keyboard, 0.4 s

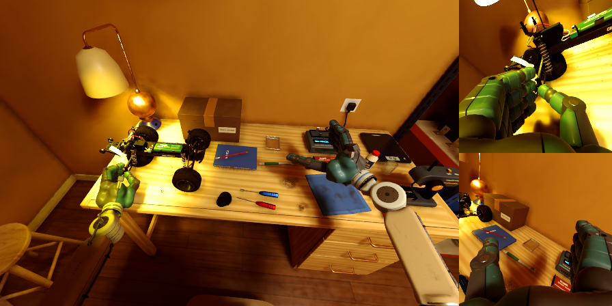R 313 472 502, -40 13 91, 86 -28 42, 156, tips 0 -96 181, 43 93 184, 14 93 184, -14 93 184, -43 93 184. L -448 624 481, -29 21 93, 87 47 17, 3, tips 0 19 182, 43 -10 181, 14 -10 181, -14 -10 181, -43 -10 181. Camera 695, 0 71 70, 100 0 0

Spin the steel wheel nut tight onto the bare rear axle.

L> r4 x3 thumb 0 1 0
